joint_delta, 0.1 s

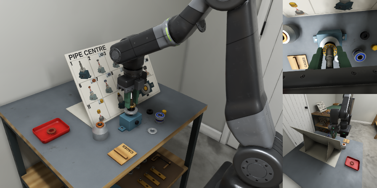R joints -9 31 90 0 59 8, 528 5 106, 0 0 -100, 1 -100 0, 32. Torso joints 419. Base. Camera 12 556 598, 56 -65 -51, -74 -67 5

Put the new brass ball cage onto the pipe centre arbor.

R499510508500482501490 B500500500
